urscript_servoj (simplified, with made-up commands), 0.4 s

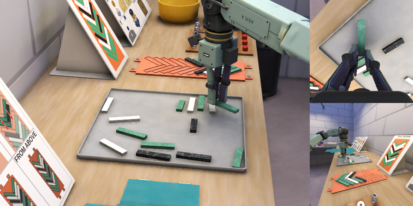R joints -76 111 69 124 60 93 -17, 574 42 58, -1 -2 -100, 60 80 -2, 14. Torso joints 544. Base. Camera 564 1111 586, 13 -88 -46, -99 -15 1
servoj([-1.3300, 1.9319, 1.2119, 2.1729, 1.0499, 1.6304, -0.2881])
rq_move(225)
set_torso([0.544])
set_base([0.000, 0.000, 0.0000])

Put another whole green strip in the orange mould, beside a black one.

servoj([-0.9816, 1.9163, 1.2460, 2.0713, 1.1084, 1.5990, -1.2203])
rq_move(254)
